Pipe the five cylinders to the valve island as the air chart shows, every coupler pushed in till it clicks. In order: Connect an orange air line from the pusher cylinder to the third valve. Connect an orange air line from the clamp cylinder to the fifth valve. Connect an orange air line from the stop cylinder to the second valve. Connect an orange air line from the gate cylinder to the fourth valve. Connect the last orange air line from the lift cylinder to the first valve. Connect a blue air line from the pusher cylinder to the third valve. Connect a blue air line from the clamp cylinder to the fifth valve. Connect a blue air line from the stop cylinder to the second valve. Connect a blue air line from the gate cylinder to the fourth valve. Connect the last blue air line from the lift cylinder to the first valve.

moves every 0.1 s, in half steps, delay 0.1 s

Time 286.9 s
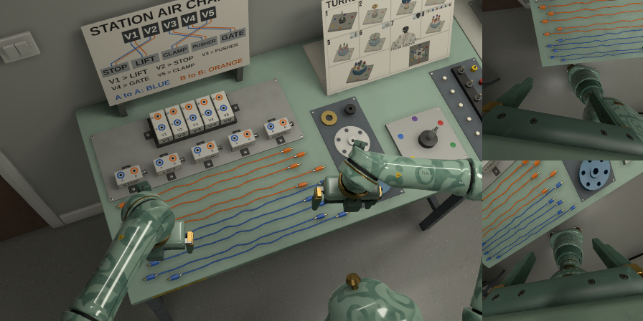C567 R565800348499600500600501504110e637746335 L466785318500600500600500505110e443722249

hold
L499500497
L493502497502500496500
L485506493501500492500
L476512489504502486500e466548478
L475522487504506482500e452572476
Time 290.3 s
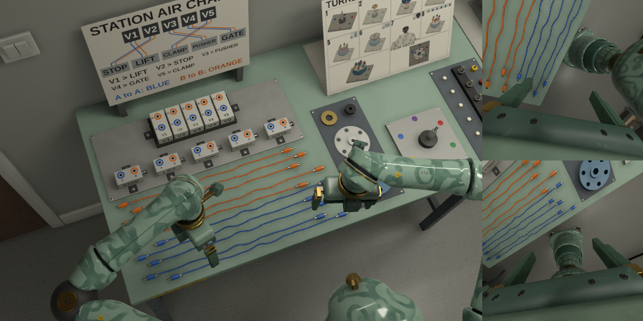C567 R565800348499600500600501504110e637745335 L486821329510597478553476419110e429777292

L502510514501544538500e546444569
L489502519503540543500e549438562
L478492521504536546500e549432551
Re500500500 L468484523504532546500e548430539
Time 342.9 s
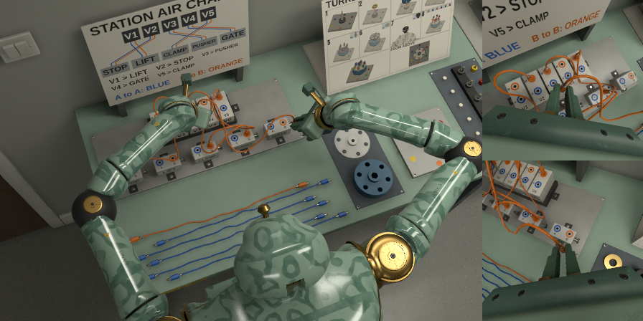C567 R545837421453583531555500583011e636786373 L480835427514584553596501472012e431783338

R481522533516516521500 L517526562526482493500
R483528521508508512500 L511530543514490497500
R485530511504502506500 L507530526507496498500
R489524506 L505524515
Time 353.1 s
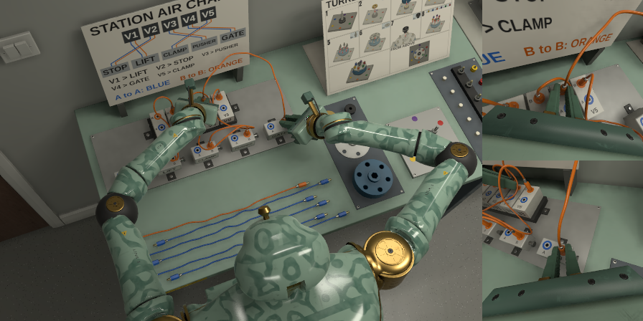C567 R540850429445570546563499578011e634795375 L483849442513570570598501482012e440798342

R500494500 L500496500
R500492500 L500494500
hold
hold
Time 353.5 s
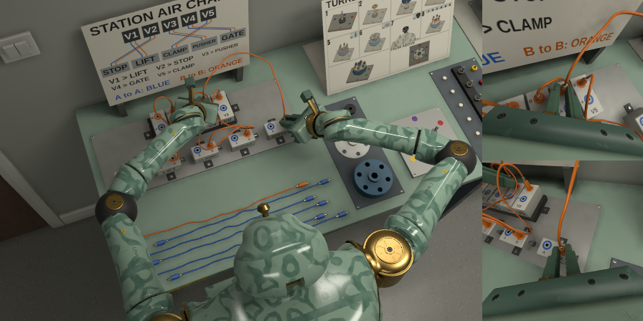C567 R540850429446572544563500578011e634795375 L483849442512572569598500482012e440797342

hold
hold
R501498498500500500500 L501498498500500500500
hold
hold
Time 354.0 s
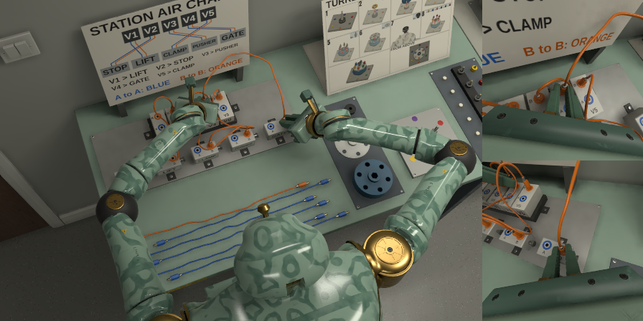C567 R540850429446572543563500578011e634795375 L483849442512572568598500482012e440797342

hold
hold
hold
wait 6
R501498498500500500510 L501498498500500500510
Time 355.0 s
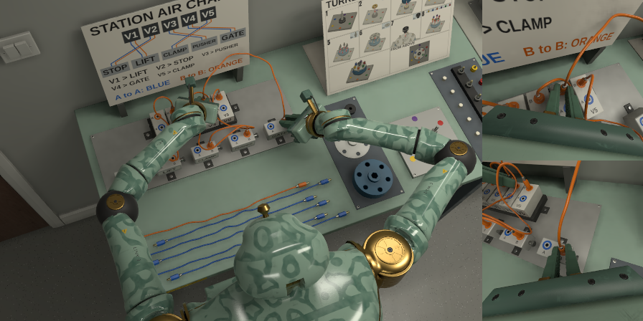C567 R540850429446572543563500578011e634795375 L483849442512572568598501482012e440797342

hold
hold
hold
hold
R503494497 L497494490
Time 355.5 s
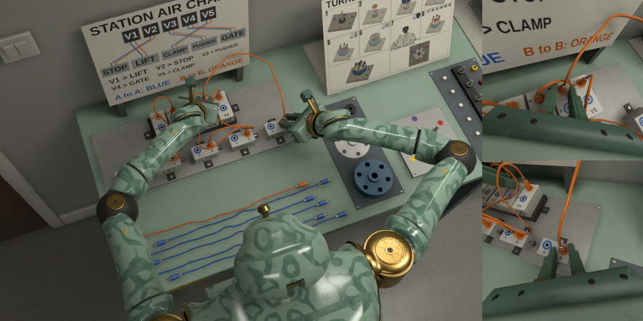C567 R540850429446572543563500578021e634795375 L483849442512572568598501482021e440797342

R506486496502500501500 L493486478503500499500
R510478491 L491476458
R517474485 L488468436
R522470476499498497500 L485462417497502503500
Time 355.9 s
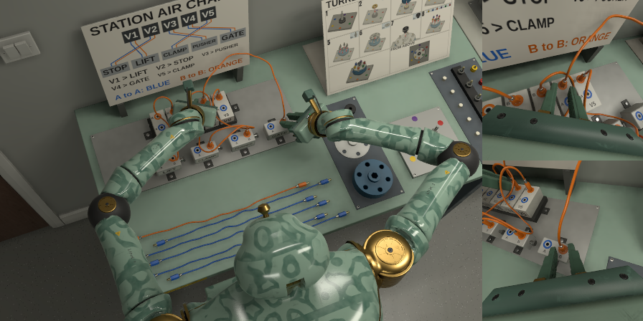C567 R541848428446572544563500578021e635794374 L481847437512571569598500482022e434796340

R524468471496494494500 L482460403490506503500
R522474466489488485500 L482464397481512505500e441450454
R517484462483482476500 L484472397471520508500e459442463
R511498455478476468500 L485482400461526513500
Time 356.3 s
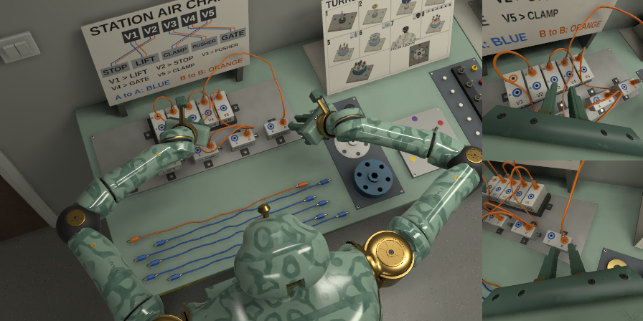C567 R546841422448576539559499580021e640791370 L478838418514576564598501478022e420788330

R507506449476470461500 L482490401453530516500
R504510446477468455500 L475500405452534520500
R502512445478468451500 L469508407451534522500
R502514445481468450500 L460516408451534526500
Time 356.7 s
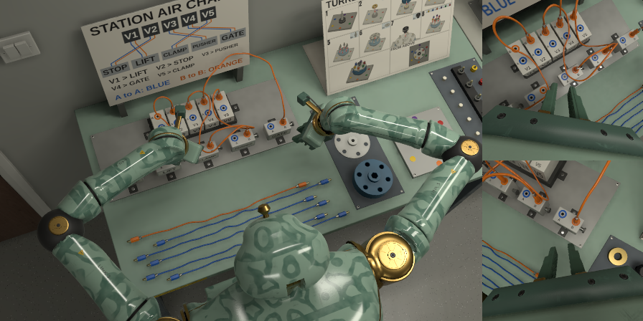C567 R548842412466592517542499591021e634786375 L474836397515592535591502458022e416778325

R504512446483468449500 L457522411452534529500
R506510446487468450500 L455526412455534532500
R506508451490466449497e414458535 L452524413459534535500
R505506453495468447500e404454532 L449524414460534538500
